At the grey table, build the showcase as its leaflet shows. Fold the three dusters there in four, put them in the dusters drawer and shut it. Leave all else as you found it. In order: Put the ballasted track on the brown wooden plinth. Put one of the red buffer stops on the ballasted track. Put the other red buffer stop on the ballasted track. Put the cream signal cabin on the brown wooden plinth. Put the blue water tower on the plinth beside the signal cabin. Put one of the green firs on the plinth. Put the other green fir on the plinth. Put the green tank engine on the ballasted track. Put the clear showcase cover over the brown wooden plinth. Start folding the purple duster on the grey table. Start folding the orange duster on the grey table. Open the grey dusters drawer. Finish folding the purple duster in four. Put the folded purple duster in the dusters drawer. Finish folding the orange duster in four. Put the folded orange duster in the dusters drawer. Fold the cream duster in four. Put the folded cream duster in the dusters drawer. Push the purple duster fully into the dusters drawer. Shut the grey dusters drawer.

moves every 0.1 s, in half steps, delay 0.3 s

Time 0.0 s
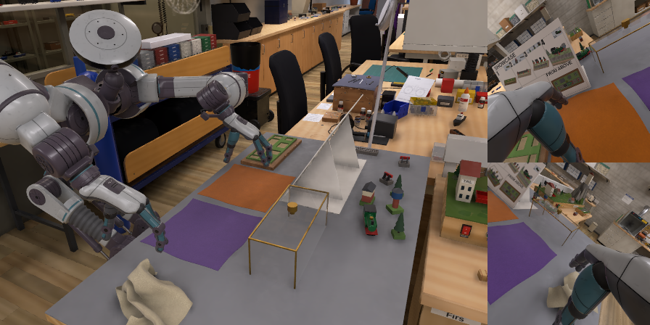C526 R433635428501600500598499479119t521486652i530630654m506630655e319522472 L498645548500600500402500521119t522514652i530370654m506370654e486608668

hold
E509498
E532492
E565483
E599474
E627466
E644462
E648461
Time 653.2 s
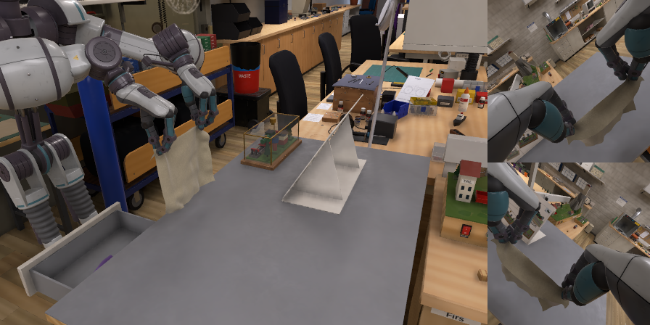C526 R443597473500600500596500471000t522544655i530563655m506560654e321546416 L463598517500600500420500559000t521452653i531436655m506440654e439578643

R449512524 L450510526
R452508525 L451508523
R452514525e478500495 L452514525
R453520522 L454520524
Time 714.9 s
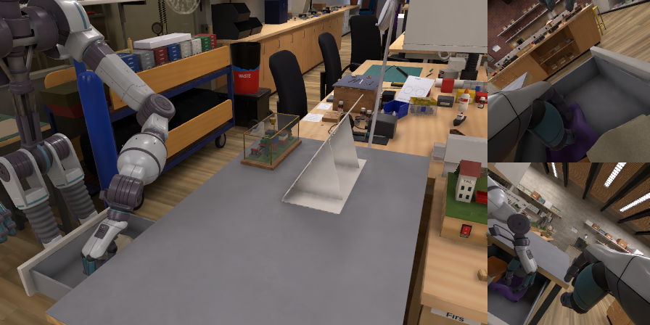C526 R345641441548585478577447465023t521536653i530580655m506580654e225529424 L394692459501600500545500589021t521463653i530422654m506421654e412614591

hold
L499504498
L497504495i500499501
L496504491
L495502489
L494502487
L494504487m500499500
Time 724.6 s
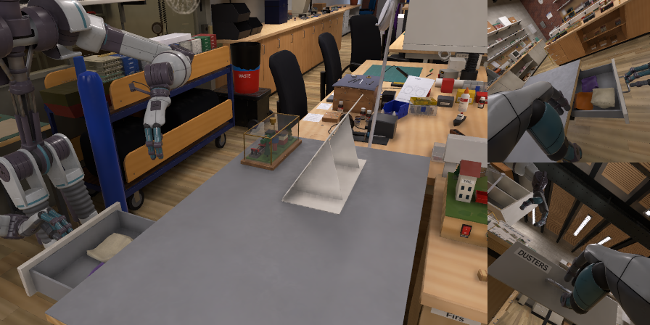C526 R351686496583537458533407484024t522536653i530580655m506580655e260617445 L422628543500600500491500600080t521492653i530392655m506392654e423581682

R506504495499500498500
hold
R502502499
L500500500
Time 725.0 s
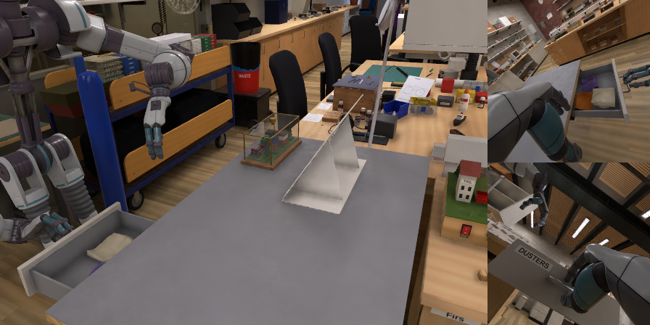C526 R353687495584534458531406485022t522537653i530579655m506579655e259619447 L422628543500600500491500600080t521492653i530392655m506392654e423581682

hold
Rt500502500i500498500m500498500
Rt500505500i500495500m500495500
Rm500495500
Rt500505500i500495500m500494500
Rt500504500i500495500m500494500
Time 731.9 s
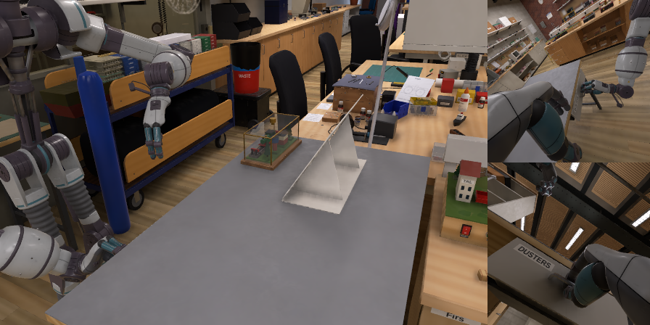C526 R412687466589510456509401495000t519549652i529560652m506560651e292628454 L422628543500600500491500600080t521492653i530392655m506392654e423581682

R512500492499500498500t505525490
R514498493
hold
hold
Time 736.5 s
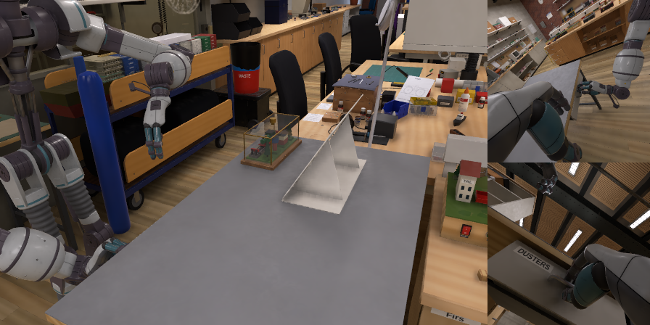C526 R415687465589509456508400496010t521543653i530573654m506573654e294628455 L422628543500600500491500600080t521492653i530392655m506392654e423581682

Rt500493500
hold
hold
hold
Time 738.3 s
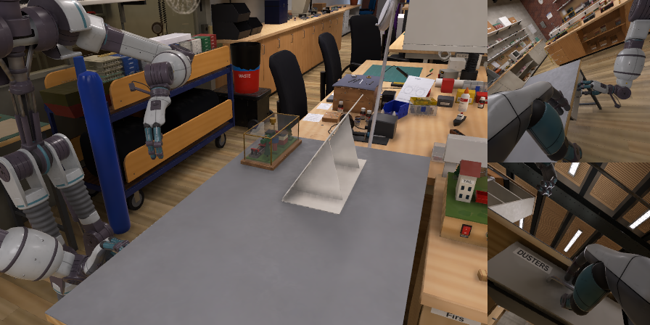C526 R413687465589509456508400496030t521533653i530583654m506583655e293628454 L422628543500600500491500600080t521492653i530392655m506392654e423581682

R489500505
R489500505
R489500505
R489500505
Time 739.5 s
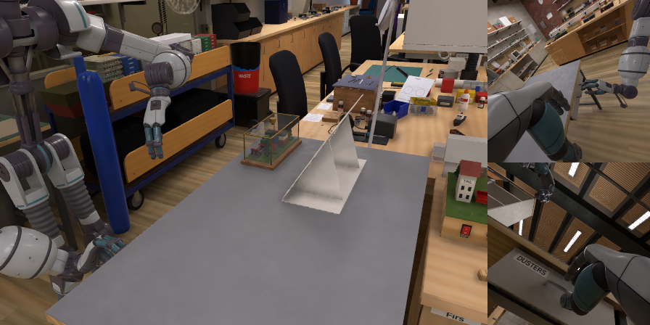C526 R407687469589509456508400496030t521533653i530583654m506583655e289628454 L422628543500600500491500600080t521492653i530392655m506392654e423581682

R485496505501502502500t500498500m500502500
R477494507502502504500t500497500i500503500m500503500
R469492510503500505500t500498500i500501500m500501500
R465490510503500507500t500496500i500504500m500504500
R463490511503500507500t500498500i500502500m500502500
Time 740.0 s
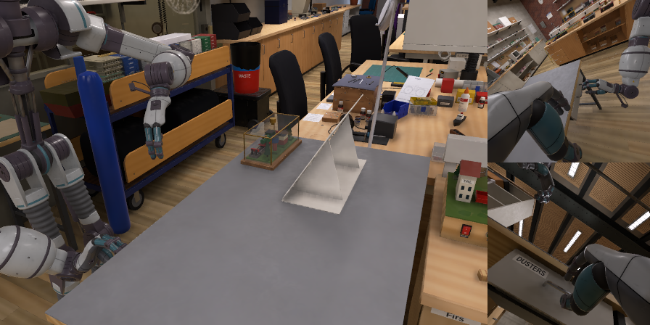C526 R405687469589510455509401496032t521532653i530584654m506584655e286627453 L422628543500600500491500600080t521492653i530392655m506392654e423581682

R462488509503500505500t500495500i500505500m500505500e473482480
R462486509503500505500t500499500i500501500m500501500e473480480
R461484507503500507500t500496500i500504500m500504500e469478477
R462482505504500509500t500498500i500501500m500501500
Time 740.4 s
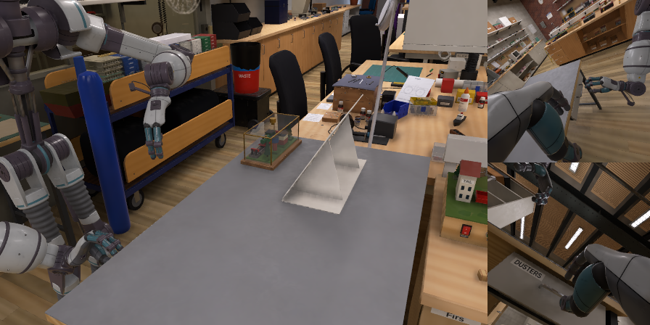C526 R398685471588516455514401493038t521529653i530587654m506588655e279624449 L422628543500600500491500600080t521492653i530392655m506392654e423581682

R461482503505500511500t500495500i500505500m500504500
R465478501507500510500t501499500i500501500m500501500
R464478499507500510500t501496500i500504500m500504500
R462480500505500511500t500499500i500501500m500501500
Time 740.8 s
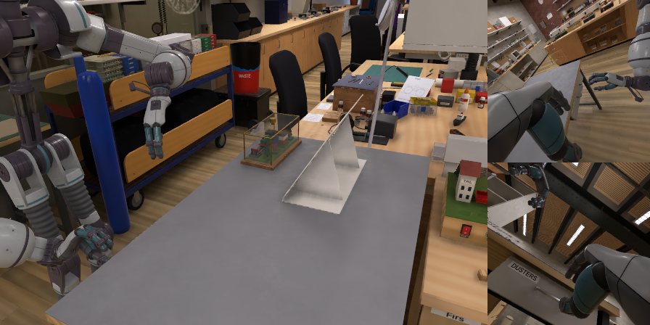C526 R390682473587522456520403490045t521525653i530591654m506591655e273619444 L422629543499600500491500600080t521492653i530392655m506392654e423581682

R463480502505500511500t500495500i500504500m500504500
R463478502504500509500t500499500i500501500m500501500
R463478502504500509500t500496500i500504500m500504500
R463480502505498511500t500499500i499501500m500501500
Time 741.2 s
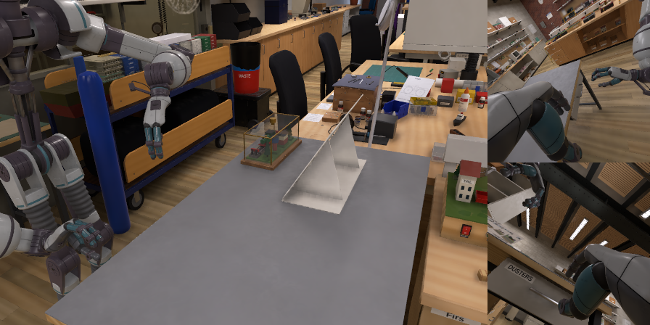C526 R382678473585531457528405486051t521522653i530594654m506594655e265613439 L422628543500600500491500600080t521492653i530392655m506392654e423581682

R465482501505498511500t500495500i499504500m500504500
R469482499504500509500t500499500i500501500m500501500
R476486500503500505500t500496500i500504500m500504500e489476485
R483490501502500504500t500494500i500506500m500506500
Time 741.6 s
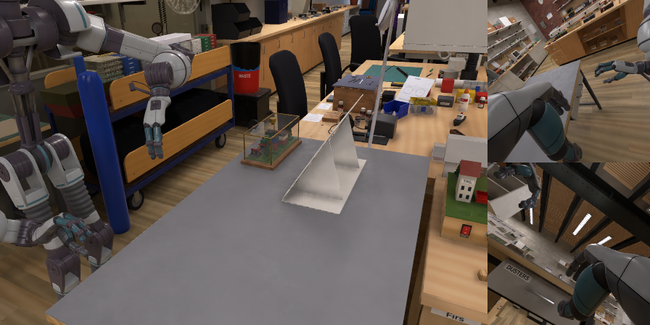C526 R374674474582539459535408483057t521519653i530597654m506597655e259606435 L422628543500600500491500600080t521492653i530392655m506392654e423581682

R491494500t500491500i500509500m500509500
hold
hold
hold
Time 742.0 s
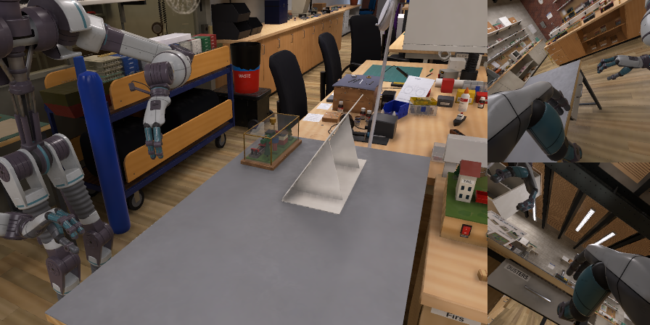C526 R369671474580544459539410481071t521512653i530604655m506604655e257602433 L422628543500600500491500600080t521492653i530392655m506392654e423581682

hold
hold
hold
hold
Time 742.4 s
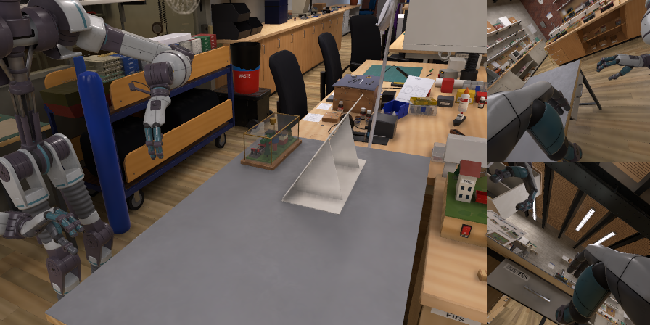C526 R369671474580543459539410481078t521509653i530608655m506608655e257602433 L422628543500600500491500600080t521492653i530392655m506392654e423581682

hold
hold
hold
hold
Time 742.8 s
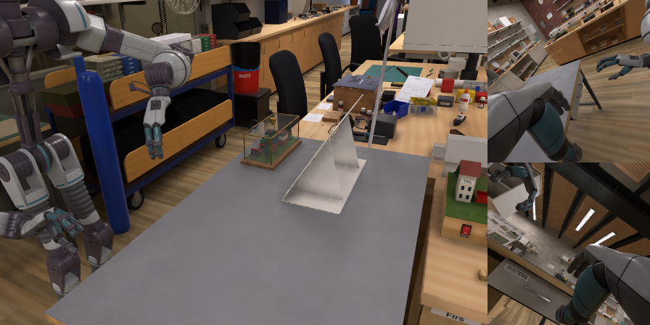C526 R369671474580543459539410481079t521509653i530608655m506608655e257602433 L422628543500600500491500600080t521492653i530392655m506392654e423581682

hold
hold
hold
hold
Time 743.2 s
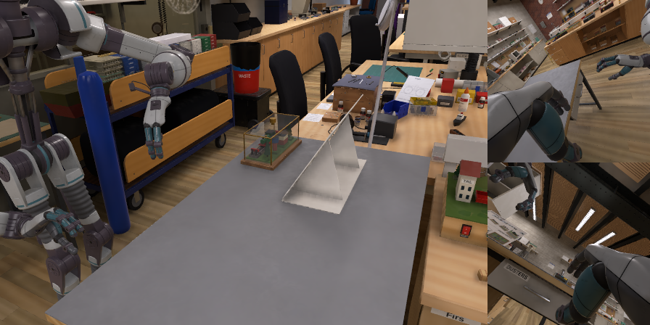C526 R369671474580543459539410481079t521509653i530608655m506608655e257602433 L422628543500600500491500600080t521492653i530392655m506392654e423581682

done
